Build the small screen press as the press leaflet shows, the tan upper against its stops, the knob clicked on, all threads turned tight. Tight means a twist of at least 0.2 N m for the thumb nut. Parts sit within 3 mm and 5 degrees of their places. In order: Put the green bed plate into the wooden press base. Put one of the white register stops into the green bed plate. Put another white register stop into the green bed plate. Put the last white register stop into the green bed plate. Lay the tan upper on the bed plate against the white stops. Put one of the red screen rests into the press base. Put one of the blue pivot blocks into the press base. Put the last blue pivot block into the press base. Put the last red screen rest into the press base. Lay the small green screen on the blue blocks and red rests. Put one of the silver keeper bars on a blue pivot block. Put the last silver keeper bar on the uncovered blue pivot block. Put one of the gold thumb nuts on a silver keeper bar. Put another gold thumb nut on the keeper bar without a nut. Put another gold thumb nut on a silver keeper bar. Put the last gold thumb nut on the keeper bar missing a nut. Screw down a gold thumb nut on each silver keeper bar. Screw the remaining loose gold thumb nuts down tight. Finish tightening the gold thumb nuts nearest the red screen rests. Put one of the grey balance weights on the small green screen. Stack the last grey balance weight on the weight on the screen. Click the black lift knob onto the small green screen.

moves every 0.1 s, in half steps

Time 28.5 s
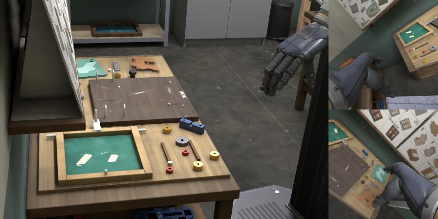C527 R496596669500600500407500463096t515488623i521606624m504606625r487607622l472604602e548590737 L573605493500600500593500537096t515512623i521394624m504394625r487393622l472396602e657601516

R502498501 L502498501
L499500504
L490506515498498499500
L473516535497496497500e487496498
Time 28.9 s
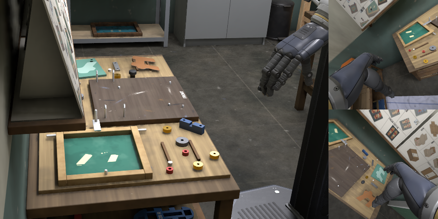C527 R497595669500600500407500463096t515488623i521606624m504606625r487607622l472604602e548590737 L571606495501600499593499538096t515512623i521394624m504394625r487393622l472396602e656601516

L457526558496494495500e484488496
L448536580493494496500e478486496
L444548602493494498500e474490495
L447558619494496500500e465486495
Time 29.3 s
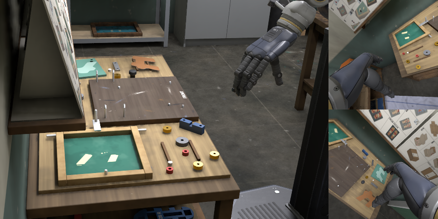C527 R496596669500600500407500463096t515488623i521606624m504606625r487607622l472604602e548590737 L559616514504600495591498542096t515512623i521394624m504394625r487393622l472396602e652598515

L457566633496500501500e463482496
L474570639499502504500e466484497
R502500501e500500500 L491570636504504505500e466486499
L507562625507506504500e466486499
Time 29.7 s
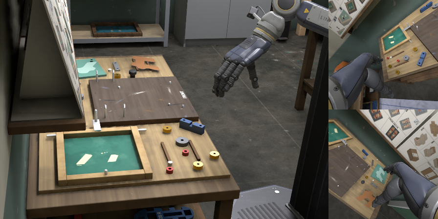C527 R496596669500600500407500463096t515488623i521606624m504606625r487607622l472604602e548590737 L554631544502600495592501540096t515512623i521394624m504394625r487393622l472396602e644594514

L519552607509506504500e473490500
L522540583509506502500e479496500
L518524555e485496498
L510512526504502501500e494498500
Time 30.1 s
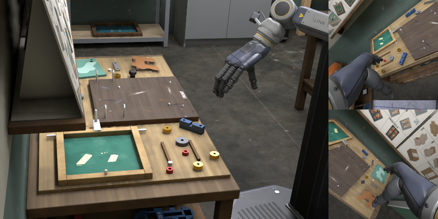C527 R496596669500600500407500463096t515488623i521606624m504606625r487607622l472604602e548590737 L557639560500600499593500537096t515512623i521394624m504394625r487393622l472396602e639593514

hold
hold
hold
hold
hold
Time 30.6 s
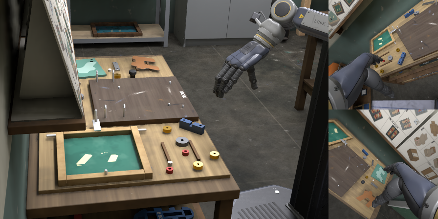C527 R496596669500600500407500463096t515488623i521606624m504606625r487607622l472604602e548590737 L557639560500600500593500536096t515512623i521394624m504394625r487393622l472396602e639592514

L504498499
hold
hold
L502498501
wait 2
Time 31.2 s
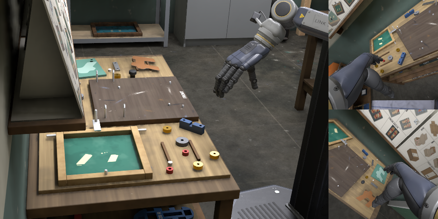C527 R496596669500600500407500463096t515488623i521606624m504606625r487607622l472604602e548590737 L558639560500600500593500536096t515512623i521394624m504394625r487393622l472396602e640592514

R503506497501502502500
R505526490503504503500e500506500
R511550480506506505500e506502507
R520574469506506505500e510504512
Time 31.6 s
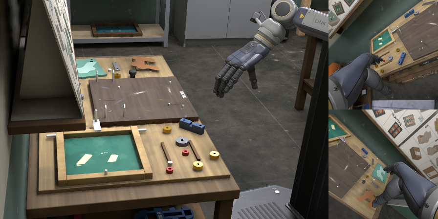C527 R498604666498600503406499467096t515488623i521606624m504606625r487607622l472604602e549590738 L558639560500600500593500536096t515512623i521394624m504394625r487393622l472396602e640593514

R533592463504506505500e509508510
R550606458501502504500e510508512 Le499500502
R565610458498498501500e512506511
R575600464495496497500e509506508
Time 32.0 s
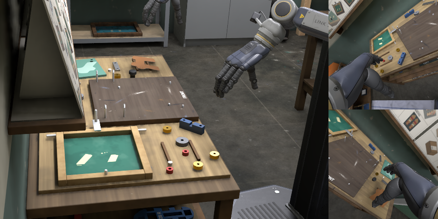C527 R509627657496600504406498467096t515488623i521606624m504606625r487607622l472604602e552592740 L558639560500600500593500536096t515512623i521394624m504394625r487393622l472396602e640593514

R577582471494494495500e507508508
R567560479494494493500e506502507
R542536488496496495500e501504504
R517512495
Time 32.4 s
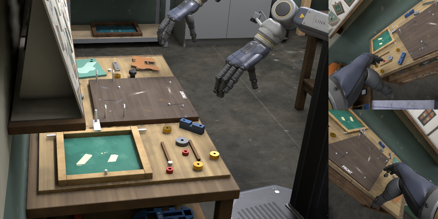C527 R521639653500600500407500464096t515488623i521606624m504606625r487607622l472604602e553593742 L558639560500600500593500536096t515512623i521394624m504394625r487393622l472396602e640592514

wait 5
R502498501
hold
hold
R502498501
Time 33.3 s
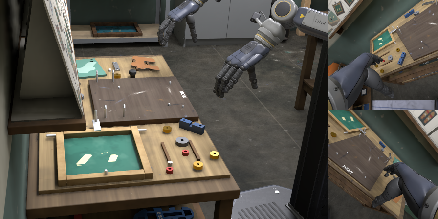C527 R521639653500600500407500464096t515488623i521606624m504606625r487607622l472604602e553593742 L558639560500600500593500536096t515512623i521394624m504394625r487393622l472396602e640592514

B504495497
B512487493
B522477487
B530468482
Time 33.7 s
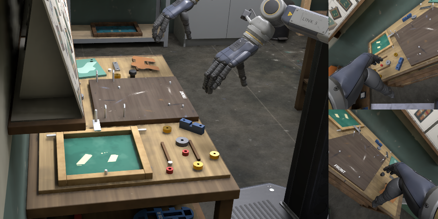C527 R514638660499600501406500466096t515488623i521606624m504606625r487607622l472604602e548593747 L547638566500600501594500534096t515512623i521394624m504394625r487393622l472396602e630592518

R492504509498500499500 B535461478
R497502505 B539456476
B540454476
B539456476
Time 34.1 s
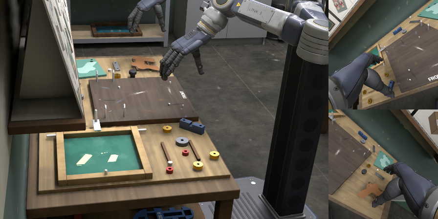C527 R491639682500600500404500473096t515488623i521606624m504606625r487607622l472604602e534593765 L518639586500600500596500527096t515512623i521394624m504394625r487393622l472396602e599592530

B536460477
B532465480
B525472485
B517481490
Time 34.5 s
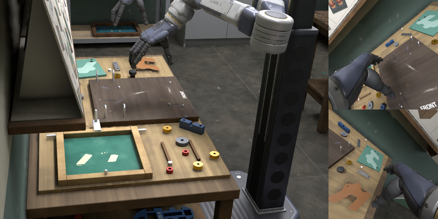C527 R476639700500600500402500479096t515488623i521606624m504606625r487607622l472604602e523593781 L497639602501600500598499521096t515512623i521394624m504394625r487393622l472396602e573592543

B508492495
hold
hold
hold
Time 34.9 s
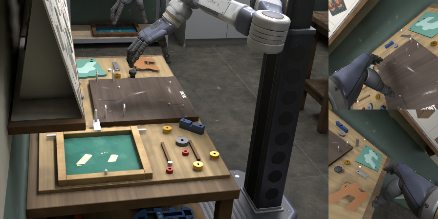C527 R476638700499600500402499479096t515488623i521606624m504606625r487607622l472604602e521593783 L497638602500600501598500521096t515512623i521394624m504394625r487393622l472396602e570592545

hold
hold
hold
hold
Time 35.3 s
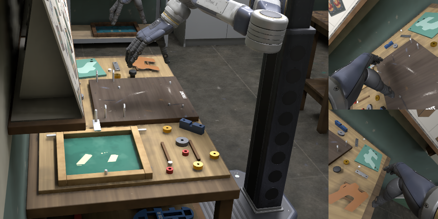C527 R475639701500600500402500479096t515488623i521606624m504606625r487607622l472604602e521593783 L496639603500600500598500521096t515512623i521394624m504394625r487393622l472396602e570592545

hold
hold
hold
R501508502e498508499 L501508502e498508501
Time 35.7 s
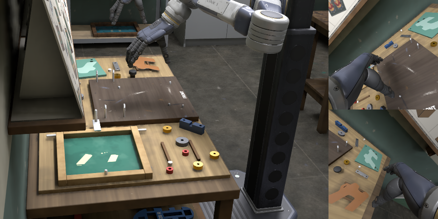C527 R475639701500600500402500479096t515488623i521606624m504606625r487607622l472604602e521593783 L496639603500600500598500521096t515512623i521394624m504394625r487393622l472396602e570592545

R502524499e498524499 L502522501e498524501
R502536499e498540499 L502536499e498540501
R502542499e500546500 L502544499e498546501
R502542501e500542500 L502544499e498542501
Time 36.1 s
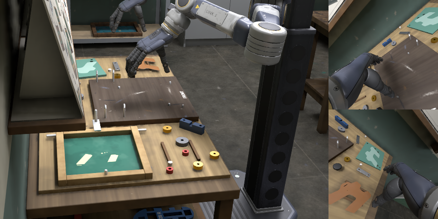C527 R475647700500600500402500479096t515488623i521606624m504606625r487607622l472604602e521601783 L496647603500600500598500521096t515512623i521394624m504394625r487393622l472396602e570600545

R502534501e500534500 L502532501e498534501
R502516501e498520499 L502516501e498520501
hold
hold
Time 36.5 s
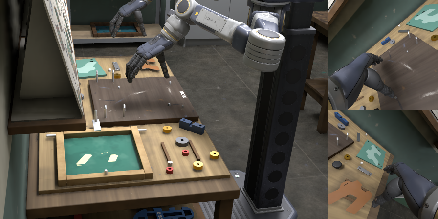C527 R475651701500600500402500479096t515488623i521606624m504606625r487607622l472604602e521605783 L496651603500600500598500521096t515512623i521394624m504394625r487393622l472396602e570605545

hold
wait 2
Li499500500m500504500
Li498500500m500524497r500516501l500505502
Li496500500m501550480r500543492l502529507
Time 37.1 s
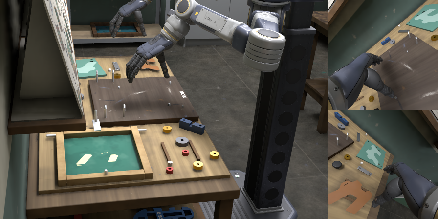C527 R475651701500600500402500479096t515488623i521606624m504606625r487607622l472604602e521605783 L496651603500600500598500521096t515512623i520394624m504402625r487397622l472397603e570605545

Li495500500m502554456r502562465l506558491
Lm502533457r503547448l507558463
Lm501512475l505531455
Lr501503481l501506468
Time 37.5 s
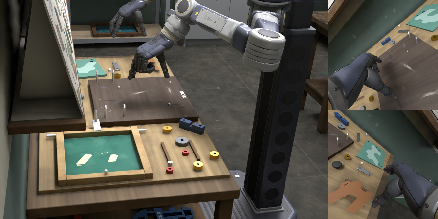C527 R475651701500600500402500479096t515488623i521606624m504606625r487607622l472604602e521605783 L496651603500600500598500521071t515512623i515396624m506455579r490460574l479462573e570605545

Lm500501495
Lr500499496l500500495
Ri499500500m500496500
Ri497500500m500476497r500484501l500495502 Lr500500498
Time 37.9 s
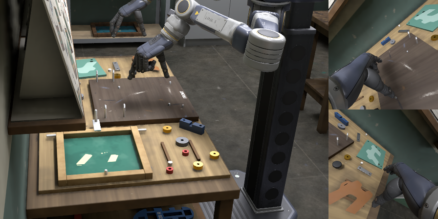C527 R475651701500600500402500479096t515488623i521606624m504605625r487607622l472604602e521605783 L496651603500600500598500521071t515512623i515396624m506456575r490460567l479461560e570605545

Ri496500500m501450480r500456492l502471507 Lr500500499
Ri495500500m502446456r502438465l506442491
Rm502467457r503454448l507442463
Rm501488475l505469455
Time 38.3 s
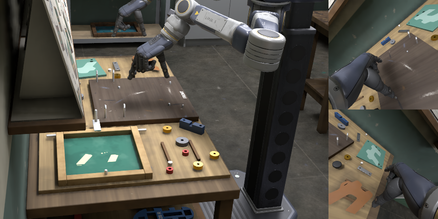C527 R475651701500600500402500479073t515488623i516605624m506546585r489542588l478545593e521605783 L496651603500600500598500521071t515512623i515396624m506456574r490460566l478461559e570605545

Rr501497481l501493468
Rm500499495l500500490
Rr500500496l500500495
Rr500500498l501500498
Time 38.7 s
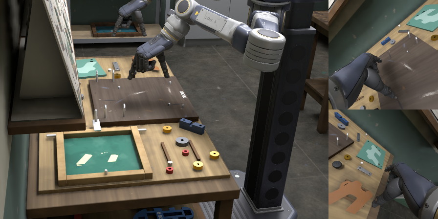C527 R475651701500600500402500479072t515488623i515605624m506544575r490540569l479538562e521605783 L496651603500600500598500521071t515512623i515396624m506456574r490460566l478461559e570605545

Rr500500498
Rr500501499l500501499
R498500499t500503501i500492502 L501498502t500497501i500503501
R477508494502490501500t500511502i500483500 L489498518504490501500t500489501i500512501
R449516488507480502500t500511501i500484497 L474500541509480504500t500489501i500512501
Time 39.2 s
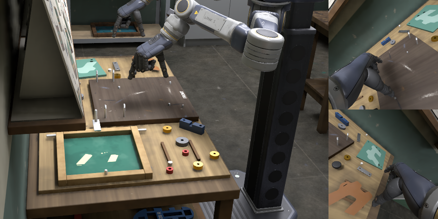C527 R473651700499600501403500476063t515492624i515596625m506544574r490540566l479539559e520606782 L495651604500600502597500524064t515508624i515401626m506456574r490460566l478461559e567605545

R414528477509468504500t500512500i500488491e463508471 L455500567514468506500t500489500i500511496
R387538470512458507500t500509497i501488484e451510460 L440500588519458509500t500491496i500510488
R377540469513452509500t500510491i501489487e449514454 L436500602520452511500t500489490i501512483e363510581
R375538470512450511500t500512483i501490492e450520448 L434500604520450513500t501488483i501510486e372510597
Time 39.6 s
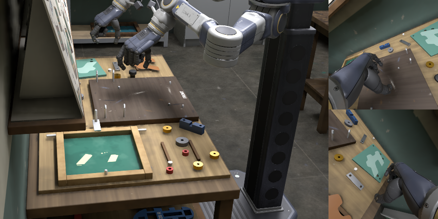C527 R450659694495599509414500449038t516507622i516577610m506544574r490540566l479539559e510608774 L482651623492599514586500551040t515493621i516419614m506456574r490460566l478461559e541607557

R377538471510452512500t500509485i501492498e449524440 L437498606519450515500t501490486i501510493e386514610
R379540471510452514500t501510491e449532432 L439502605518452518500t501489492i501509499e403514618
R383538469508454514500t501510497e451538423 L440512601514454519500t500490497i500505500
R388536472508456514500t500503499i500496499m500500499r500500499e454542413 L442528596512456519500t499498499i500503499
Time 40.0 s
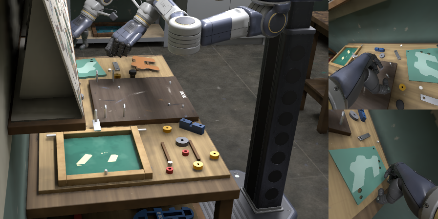C527 R423668688483598513438500422021t516520607i517569608m506544574r490540566l479539559e499614759 L467652645473594519561501579020t517479607i517430608m506456574r490460566l478461559e519610583

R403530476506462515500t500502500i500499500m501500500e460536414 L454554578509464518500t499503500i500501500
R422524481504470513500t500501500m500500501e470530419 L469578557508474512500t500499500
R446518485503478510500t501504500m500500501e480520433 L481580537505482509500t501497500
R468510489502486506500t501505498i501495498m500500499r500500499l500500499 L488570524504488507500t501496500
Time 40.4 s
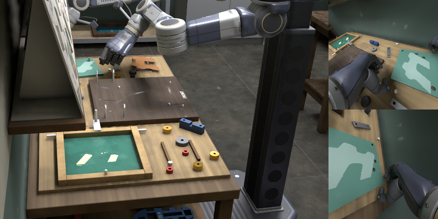C527 R404674683473596511458499409017t517524607i517568608m506544575r490540566l479539559e493620742 L458667659460590517542502591018t516477607i517431608m506456574r490460566l478461559e513619602

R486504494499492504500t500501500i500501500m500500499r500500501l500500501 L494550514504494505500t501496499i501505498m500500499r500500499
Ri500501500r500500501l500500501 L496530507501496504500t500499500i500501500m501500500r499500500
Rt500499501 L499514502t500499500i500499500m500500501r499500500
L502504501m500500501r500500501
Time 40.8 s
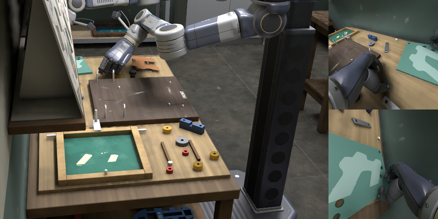C527 R402675683471595510461498408016t517525607i517568607m506544574r490540566l478539560e492621740 L456675661457589516538502592015t517475606i517433607m507457574r490460566l478461559e514623606

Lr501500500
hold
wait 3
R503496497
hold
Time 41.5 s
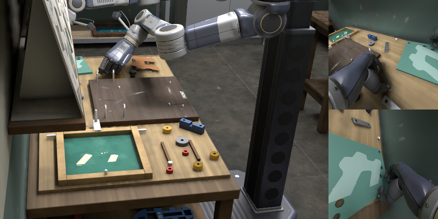C527 R402675683471595510461498408016t517525607i517568607m506544574r490540566l478539560e492621740 L456675662457589516539502592015t517475606i517431607m506457575r491460566l478461559e514624606

hold
hold
R510504499506502498500
R518512499509504495500
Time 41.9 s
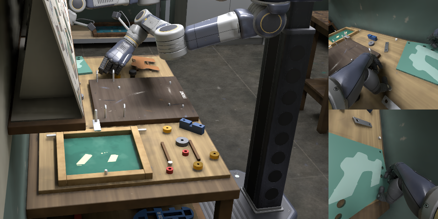C527 R403676682472595513460501408016t517525607i517568607m506544574r490540566l478539560e492621740 L456675662457589516539502592015t517475606i517431607m506457575r491460566l478461559e514624606

R514514498
R508512500502502499500
R517506501502506499500
R530506504502514499500
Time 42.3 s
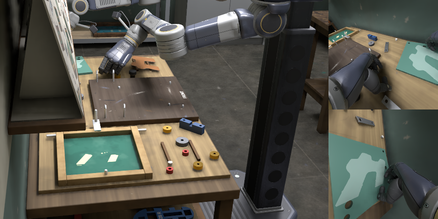C527 R405677683473595516456503410016t516526606i517570608m506544574r490540566l478539560e492621741 L456675662457589516539502592015t517475606i517431607m506457575r491460566l478461559e514623606

R538504508500518500500i500499500
R542504509500518500500t501499501
R543506511500516500500t501502500i501496499r500500499l501500499e509488533
R545506510499516498500t501505499i501493497m500500498r500500497l501500498
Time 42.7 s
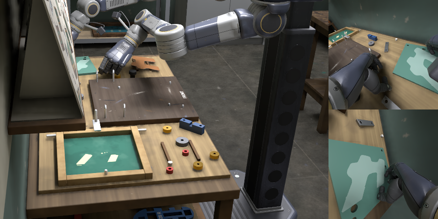C527 R413677685475595519444502417017t517527606i516573609m506544574r490540566l479539559e495618750 L456675662457589516539502592015t517475606i517431607m506457575r491460566l478461559e514624606

R544506508501518498500t501508498i502489496m500500497l501500497
R542504509501518498500t501511496i503485494m500500497r500500497
R536504508502514499500t501509497i502486494m500500497r500500497l500500497
R526502505500510500500t501504499i502492497m500500497r500500497
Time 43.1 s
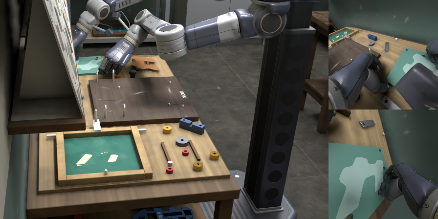C527 R420678687478595522435502424000t518538602i518561604m506544570r490540562l479539556e497616755 L456675662457589516539502592015t517475606i517431607m506457575r491460566l478461559e514624606

R517500501500506500500t500499501i500498500m500500497r500500497l500500498
Rt500497502i500500502m500500497r500500497l501501498
Rt500497502m500500497l501501498
Rt500498502m500500497r499501498l500501498
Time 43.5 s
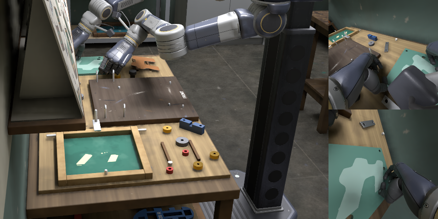C527 R421678687478595522433502426001t518537604i518561606m506544566r491540559l479540553e498616756 L456675662457589516539502592015t517475606i517431607m506457575r491460566l478461559e514624606

R501500502t500498502i500500501m500501499
R493502506m500500502r499501501l500500501
R482502511t500498502m500500503r500500502l500499502
R477502513t499490502i499507501m500500504r500500503l500499503
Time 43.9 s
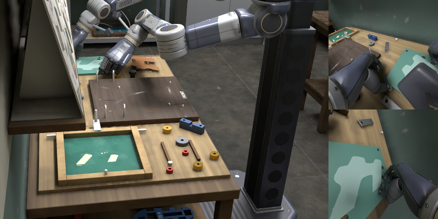C527 R419677688478595522434502425001t518535605i519559605m506544567r490541560l478540554e497616755 L456675661457589516539502592015t517475606i517431607m506457575r491460566l478461559e514624606

R476504517m500500504r500500503l500499503
R477504515r500500503
R484504511i499504502m500500502l501500502e495500491
Rm500500502r500500502e493494492
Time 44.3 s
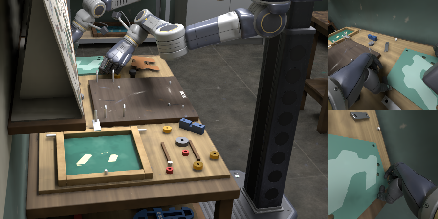C527 R415677691478595522434502425013t517527606i518566605m506544571r490541563l479539557e497616754 L456675662457589516539502592015t517475606i517431607m506457575r491460566l478461559e514623606

R497504503
Rl500500501
R501504502m500500501r500500501
L500498500499502498500t500504500i500496500
